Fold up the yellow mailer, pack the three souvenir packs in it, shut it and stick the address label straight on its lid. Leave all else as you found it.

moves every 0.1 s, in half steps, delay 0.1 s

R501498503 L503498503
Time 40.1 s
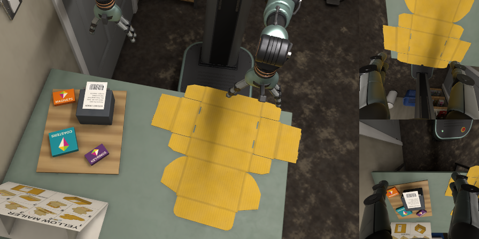C564 R444761463500600500599500485126t500425646i512574647m488574647e436716541 L559744389500600500401500515126t500575645i512426647m488426647e582710461

R501492503 L503492503
R503480503e503486497 L502480501e501480498
R504468502e505474498 L502468501e501464498
R503466503e505472498 L503466503e501464498
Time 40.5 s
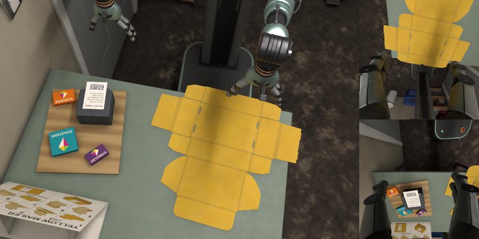C564 R444757463500600500599500485126t500425646i512574647m488574647e436712541 L559740389500600500401500515126t500575645i512426647m488426647e582706461

R503478503e503484497 L505480504e501478498
hold
hold
hold
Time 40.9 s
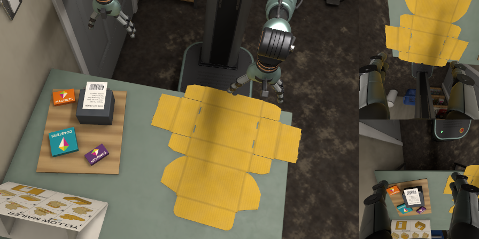C564 R444755463500600500599500485126t500425646i512574647m488574647e436710541 L559738389500600500401500515126t500575645i512426647m488426647e582704461

hold
hold
B502499501
B508495505
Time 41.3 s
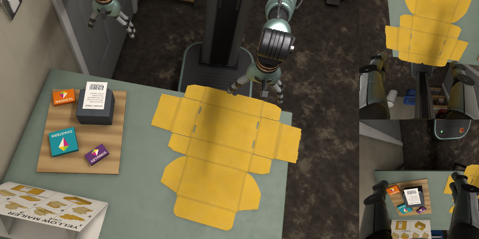C564 R444754463500600500599500485126t500425646i512574647m488574647e436709541 L559737389500600500401500515126t500575645i512426647m488426647e582704461

B516489510
B524483515
B532478520
R495502496 B539474524
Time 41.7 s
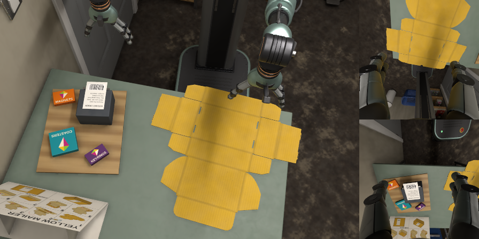C564 R440754449500600500599500490126t500425646i512574647m488574647e428710526 L558737381500600500401500511126t500575645i512426647m488426647e578703453

B545471528
B549468531
B553466533
B556464535
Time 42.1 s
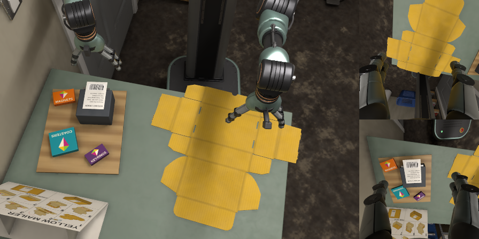C564 R433754419500600500600500499126t500425646i512574647m488574647e414710495 L556737362500600500400500501126t500575645i512426647m488426647e570703436

B556464535
B556463535
B554465534
B551467532
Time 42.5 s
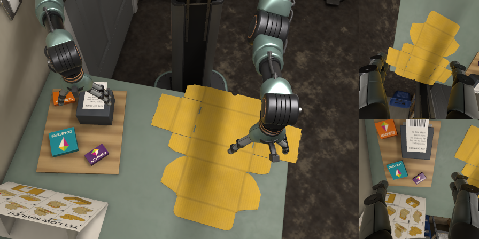C564 R427755384500600501600500510126t500425646i512574647m488574647e401710458 L556738339500600500400500491126t500575645i512426647m488426647e563704416

B548469530
B541473526
B535477523
B528481518
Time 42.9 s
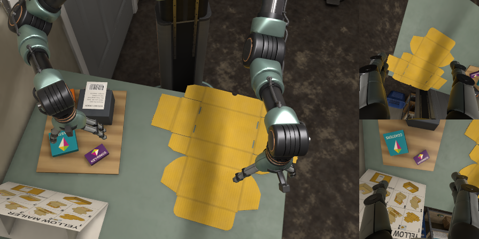C564 R427755356500600501598500518126t500425646i512574647m488574647e394709428 L559738323500600501402500483126t500575645i512426647m488426647e559704400

B521486513
B512492507
hold
hold
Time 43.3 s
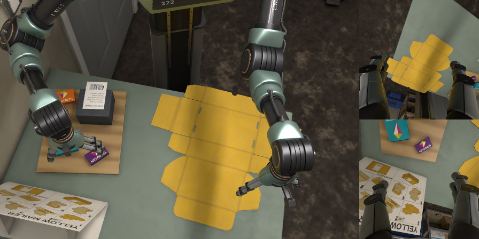C564 R427755348500600501598500520126t500425646i512574647m488574647e392709418 L560738318500600501402500480126t500575645i512426647m488426647e557704394

R519506516500504496500t500501500i500499500m500499500 L508510516498522506500t500498500i500502500m500502500 B500500500
R532520522499510491500t500504501i500497501m500497501 L515526521496546509500t500496501i500503501m500503501
R537526519498512488500t500516505i500488504m500488504 L518534520497554512500t500484505i500512504m500512504
R537526519498510488500t500504500i500496500m500496500 L517532518497554512500t500496500i500505500m500505500
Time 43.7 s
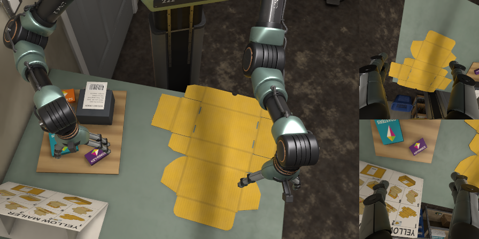C564 R433758351506600500599495515123t500430647i512570648m488570648e393712421 L562742322494600499400494507123t500570647i512430648m488430648e560709398

R540524523498510488500t500501499 L518532520495554511500t500498499
R540522525498510488500t500497497i500498498m500498498 L516530524495554511500t500503497
R539522527498510488500t500500498i500499498m500499498 L515528526495552511500t500500499i500501499m500501499
R539522527498512488500t500503499i500497499m500497499 L515530526495554511500t500498499i500503499m500503499
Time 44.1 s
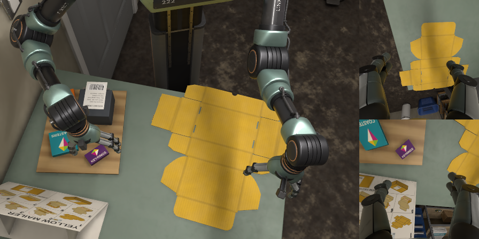C564 R441764356514599498599486507115t500432646i512565647m488565647e396716427 L565749326486599500412487547117t500567646i512434647m488434647e565714402

R540522525498512488500t500504499i500497499m500497499 L517532522494554510500t500496500i500504500m500504500
R540524523498510488500t500504500i500495500m500495500 L517534522493554512500t500496500i500504500m500504500
R539524522498510488500t500504500i500495500m500495500 L518532525491552511500t500497500i500504500m500504500
R540524525498512488500t500507500i500495500m500495500 L518532525487552512500t500493500i500504500m500504500
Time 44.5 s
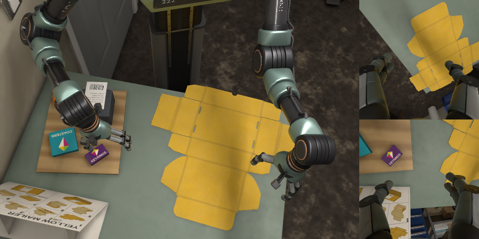C564 R450769360522597495597478499106t500437645i512561647m488561647e400720434 L568757330478598503439484578108t500563646i512439647m488439647e570718406

R539524527498510488500t500508500i500495500m500495500 L518532525484552513500t500492500i500504500m500504500
R540524525496510488500i500495500m500495500 L517534526484552513500t500491500i500504500m500504500
R540524525498510488500t500506500i500495500m500495500 L517534526482552512500i500504500m500504500
R538524524497512490500i500495500m500495500 L516532524480550511500t500494500i500508500m500508500
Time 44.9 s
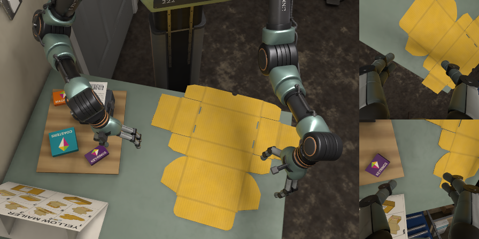C564 R458775366530595492595469492093t500445645i512555646m488555646e407725442 L572764335470595501475491596094t500554646i512443647m488443647e575723412

R539524522497512490500t500506500i500494500m500494500 L519534523480550511500t500500501i500504500m500504500
R540524525498510488500t500504500i500494500m500494500 L518536525481552514500t500490501i500511501m500511501
R538524524498510488500t500506500i500494500m500494500 L516534524481550514500t500499500i500505500m500505500
R538526524498510488500i500495500m500495500 L516534524480550511500t500493499i500508500m500508500
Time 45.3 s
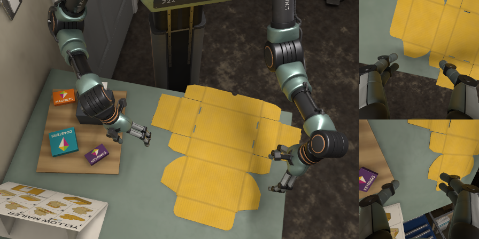C564 R467781370537592488591461484081t500451645i512548646m488548646e416729451 L575772340461592500513505599079t500548647i512452647m488452647e581726417

R538524524498510488500t500506500i500495500m500495500 L516532524478548511500t500496498i500503499m500503499
R536522523498510488500i500495500m500495500 L516532524478548511500t500493499i500504499m500504499
R536524523498510488500t500501500i500495500m500495500 L517534526477550510500t500495500i500505500m500505500
R537522521497510490500t500504500i500495500m500495500 L515534526474548511500i500505500m500505500
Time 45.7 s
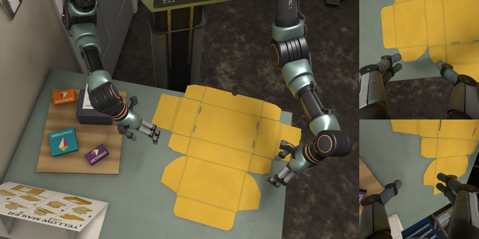C564 R475786375544588484586453478070t500456645i512543646m488543646e425731460 L578780345454589501547523585069t500542645i512457646m488457646e586727421

R536522523497510490500t500504500i500495500m500495500 L515536526472546510500t500496500i500505500m500505500
R536522523498510488500t500505500i500495500m500495500 L516536524468546509500t500496500i500505500m500505500
R534522522498510488500t500505500i500495500m500495500 L517534526468544509500t500495500i500505500m500505500
R535524521497510490500t500505500i500495500m500495500 L517536528467544508500t500495500i500505500m500505500
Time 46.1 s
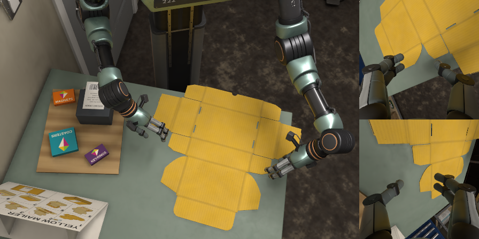C564 R483791379549584479580446472060t500460645i512537646m488537646e435731468 L582788350447585499570544557058t500538646i512462647m488462647e590728427

R534524522499510491500t500505500i500495500m500495500 L517536526466542510500t500495500i500505500m500505500
R534522522498510488500t500505500i500495500m500495500 L516536524466542510500t500495500i500505500m500505500
R534524522498510488500t500505500i500495500m500495500 L516536524467544508500t500495500i500505500m500505500
R533522520497510490500t500505500i500495500m500495500 L514534523469540507500t500496500i500505500m500505500
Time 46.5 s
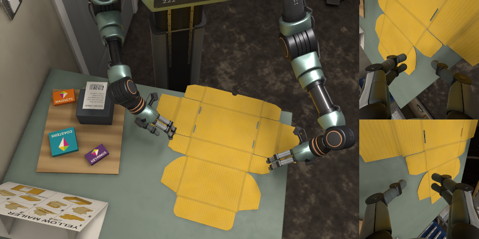C564 R491797383554580474573440467048t500466645i512532646m488532646e444729474 L585796355441580496579559519047t500532646i512468647m488468647e594729430

R519512512t500503500i500499500m500499500 L509518515481524505500t500495499
R504502506501502498500t500510498i500493499m500493499 Lt500487497i500510498m500510498
Rt500502500i500498500m500498500 L497498501t500496499i500503499m500503499
R497498501t500507498i500494499m500494499 Lt500502500i500500501m500500501
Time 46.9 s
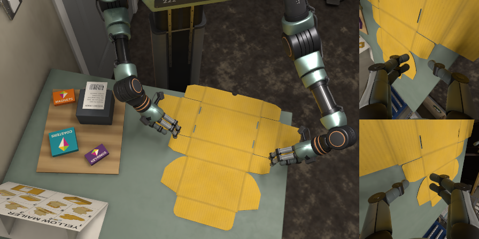C564 R494798385555579473571439465036t500474645i512527646m488527646e447729476 L587799357438579496578562505030t500523644i512475645m488475645e595728430

Rt500497501i500501501m500501501 Lt500506502i500497501m500497501
hold
Lt500502501i500499500m500499500
R499498502i500501500m500501500 L498496504t500501500
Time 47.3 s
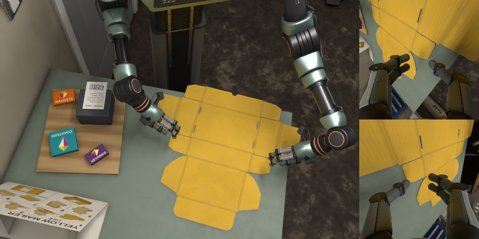C564 R494798385555579473571439465039t500471645i512527647m488527647e447729476 L587799357438579496578562505039t500529646i512473647m488473647e595728430

hold
hold
hold
R501514503 L495512502498500499500
R502528501 L490528503
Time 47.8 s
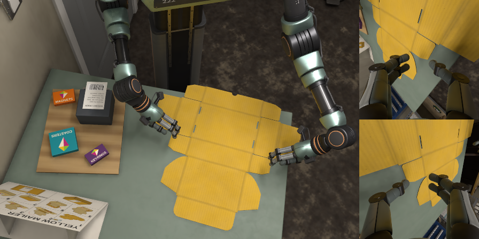C564 R494799385555579473571439465039t500471646i512528647m488528647e448729475 L587799357438579496579562505040t500529646i512472647m488472647e595729431

R503534499 L487534506
R503532499 L490530504
R502518501 L494518504
R501504503 L497504501
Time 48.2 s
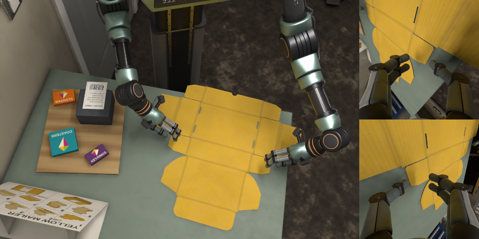C564 R495806385555579473571439465040t500471646i512528647m488528647e448730473 L584806358438579495578562505040t500529646i512472647m488472647e593728429

hold
hold
L499498502
R498502499 L499502502
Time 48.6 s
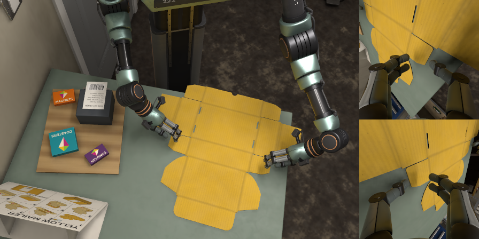C564 R495806385555579473571439465040t500471646i512528647m488528647e449730473 L584806358439579495579562505040t500529646i512472647m488472647e593728429

R498506499 L499506502
R499508502 L500506500
R499508502 L499506502
R499508502 L497508501
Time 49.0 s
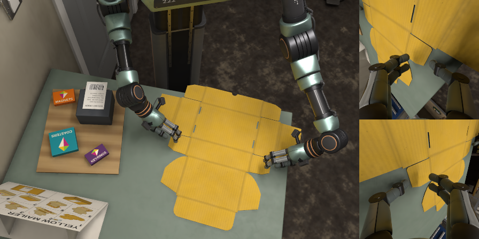C564 R495808385555579473571439465040t500471646i512528647m488528647e449730472 L584808358439579495579562505040t500529646i512472647m488472647e593728427

R499498502 L499498502
hold
hold
hold
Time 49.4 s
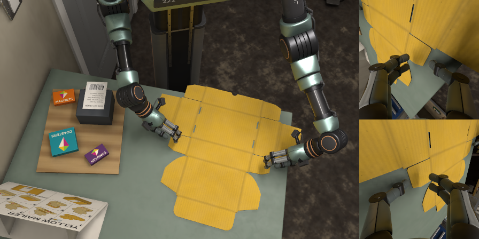C564 R495808385555579473571439465039t500471646i512528647m488528647e449730472 L584808358439579495579562505040t500529645i512472647m488472647e593728427

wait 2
L497498501
R501500503498498499500 L495498502
R504502500 L492500503
R510502497 L487500506503500499500
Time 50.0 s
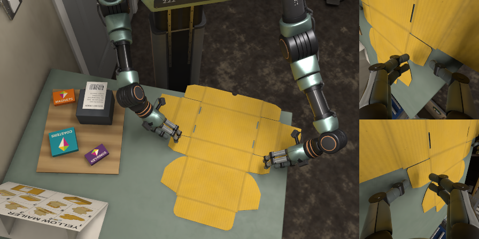C564 R495808384556579473571438466039t500471645i512528647m488528647e449730472 L584808358439579495579562505039t500529645i512472647m488472647e593728428

R514500497 L483498506
R519500497 L482498508
R519500497 L484498507
L490498504
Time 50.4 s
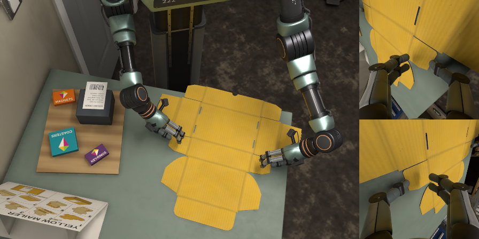C564 R498808384555579473571439466040t500470645i512528647m488528647e453731472 L581808359440580496579561506042t500531646i512472647m488472647e591730430

L491502505
Lt500496500
hold
R506502496 L492502503t500495500
R501502477501498498500t500501501 L491502496500496504500
R496502455499494497500t500502501 L490502487500492504500t500495499
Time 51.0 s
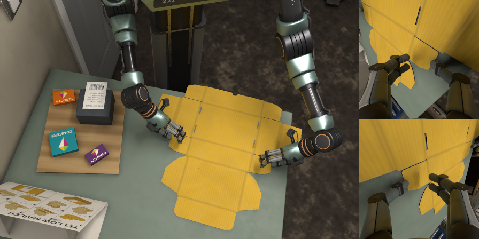C564 R499808383555579474572439466041t500470645i512528647m488528647e452732470 L581807359440580496580560506042t500532646i512472647m488472647e591730430

R495502442500494496500 L488502482501488503500t500494499
R496502440500494496500 L487502480501488503500
R496502440499494497500t500503500 L486502481501488503500t500493499
R497500445499494497500 L486500481500488504500t500492499
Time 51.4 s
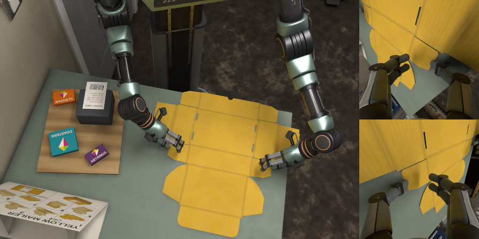C564 R497808372556579477573439470042t500469646i512528647m488528647e449736458 L581808355441580491579560512042t500532646i512472647m488472647e590729428

R496500447499494497500t500504500 L485500483498488504500
R497500445499492497500t500504500 L485500483498488504500
R497500445500492496500 L485500483500488504500t500491499
R497500443500494496500 L486500481500488504500
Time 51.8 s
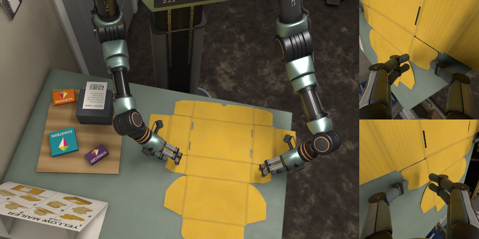C564 R495808360557580480575440474041t500469646i512528647m488528647e446738445 L580808350442580485578560518042t500531646i512472647m488472647e590729427

R499500444500494496500t500505499 L484500481501488503500t500490498
R501500444497494497500t500505499 L483500482501488503500
R501500444499494497500t500506499 L483500484500488504500t500490498
R501500444500492496500 L483500484498488504500t500490498
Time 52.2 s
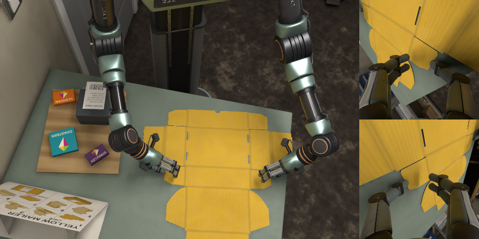C564 R493808349558580483577439478041t500469646i512528647m488528647e445739432 L579808346443580481576560525041t500531646i512472647m488472647e588729426

R501498444500492496500 L482498482498488504500t500490498
R503498445499494497500t500507499 L482498482500488504500
R503498445499494497500 L482498482500486504500t500489498
R504500448500494496500 L481498484498486504500
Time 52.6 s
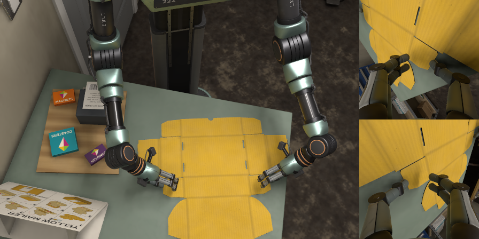C564 R492808337559580486578440482041t500469646i512528647m488528647e446737418 L578808342445580476573560532041t500530646i512472647m488472647e587729425

R504500448500494496500t500508499 L479498483498488504500
R504498448500494496500 L479498483498488504500
R507498447500492496500 L480498481500488504500
R507498451499492497500t500508499 L480498481500488504500
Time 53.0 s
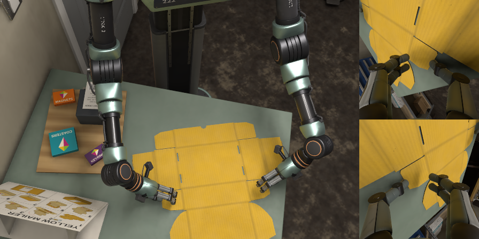C564 R491808325560579490578439487041t500470646i512528647m488528647e448732403 L576808338448580471570560538040t500530646i512472647m488472647e585729425

R508498471 L483498489498492504500t500489497
L486496497
R511490505t500509499 L487488501
R512480507 L485478500
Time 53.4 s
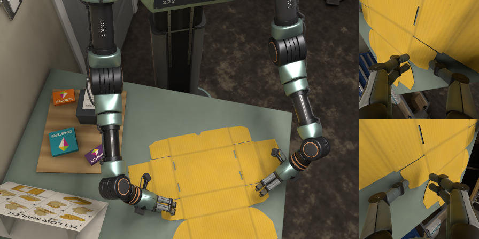C564 R491808319560580491579440490041t500470646i512528647m488528647e449729398 L576808336449580469569560541039t500529645i512472647m488472647e584729426

R515472506 L483474500
R517472507t500511498 L481472499
R521470506 L477470497t500491498
R527470507t500512497 L471470497
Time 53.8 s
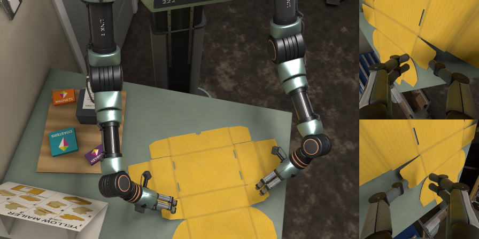C564 R491802319559580491579440490042t500469646i512528647m488528647e448731401 L575802336449580468569560541038t500528645i512472647m488472647e584731428

R536470508 L465470495t500492499
R541472510 L460474492
R547478511t500510498 L454480492t500494500
R552488510t500506499 L451488489t500498501
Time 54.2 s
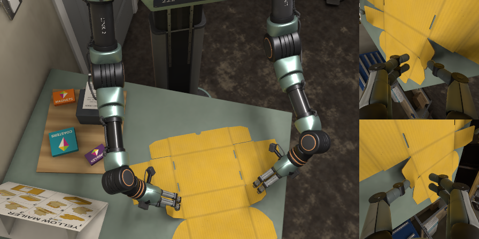C564 R496794321559580490579440490033t500478643i512528647m488528647e451732403 L569795336449580468569560541032t500521643i512472647m488472647e580732429

R551494508t500499502 L453494488t500503502
R549496507t500493503 L453498489t500508503
R546500510t500489504 L452502491t500512504
R545504512500500496500t500487504 L453506494498500504500t500514504
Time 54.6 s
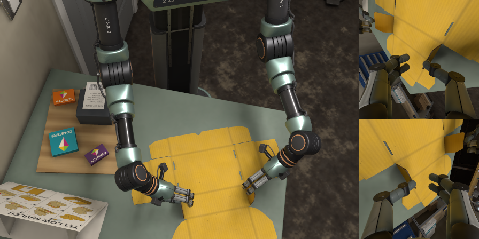C564 R507792322561579491578439489026t500484642i512528647m488528647e457732405 L559792333448579468568561541027t500516642i512472647m488472647e574732428

R547514512499500491500t500485504 L451516493495500507500t500517504
R548526515499500487500t500484504 L450528495494500510500t500517504
R540540514498500484500t500483504 L458540496492500514500t500518504
R532550511497500480500t500485503 L465548497488500519500t500513502
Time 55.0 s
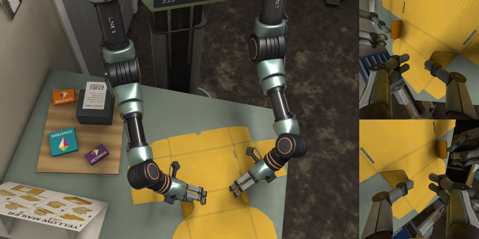C564 R517796325566574490574433490038t500472646i512528647m488528647e461732405 L549796331443575466564566539040t500529646i512472647m488472647e569732427

R519546508497500480500 L481548499489500517500
R504540506498502484500 L496542505492500514500t500502500
R498524504497502490500t500499500 L500522504494500509500t500499500
Rt500497500 L498514506
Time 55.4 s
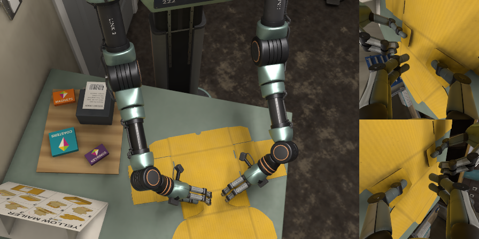C564 R520804326575565489564424491041t500469646i512528647m488528647e461730401 L546804331435565461556576534041t500531646i512472647m488472647e572730423

Rt500495501 Lt500504501
hold
R500502504 L498502504
R474482500501500503500 L521482511503500497500
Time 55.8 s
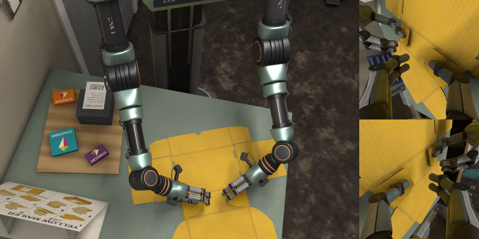C564 R520805326575565488564424491039t500472645i512528647m488528647e460730401 L546805331435565460556576533039t500528645i512472647m488472647e572730423

R444462499503500510500 L552460521505500493500t500507502
R426448502502496512500 L568448530505504489500
R416450511501490513500t500501500 L574450541505510487500t500499500
R404464524500480517500t500504499 L579464556508522486500t500496499
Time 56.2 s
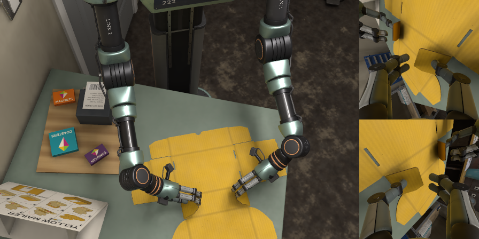C564 R507797325571570491569428492045t500465647i512528647m488528647e452733407 L557797335439570464561571535045t500535647i512472647m488472647e578733432

R395480540501470520500t500505499 L581480576509532482500t500495499
R410496567500468515500 L560494598506532485500
R432504593501470509500 L530504613503528493500
R449510615500474504500 L505508627503524497500
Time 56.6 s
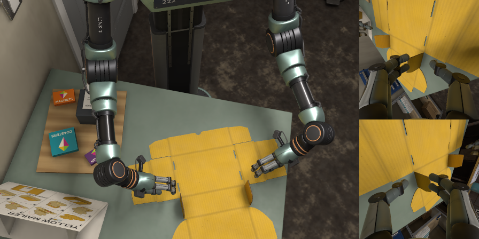C564 R487795337562578504578438507040t500470646i512528647m488528647e439735415 L572794354441579481575562524041t500530646i512472647m488472647e587735444

R459512622500480500500 L491510628500522500500
R465516624501480498500 L486516626500520500500
R469522615501480498500 L485522617502518501500
R484540576502488501500 L486540576502514501500
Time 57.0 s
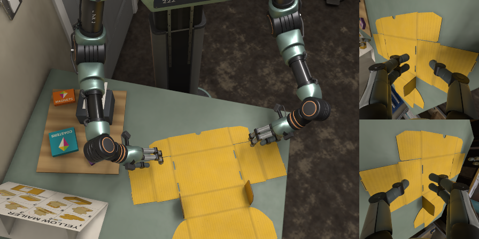C564 R478797363560579514576438520040t500470646i512528647m488528647e429736434 L570797381440579490578561512040t500530646i512472647m488472647e588736465

R499556539502494501500 L486556535
R507548514 L487548510
R509528504 L491528501500502500500
R512512503 L490510498
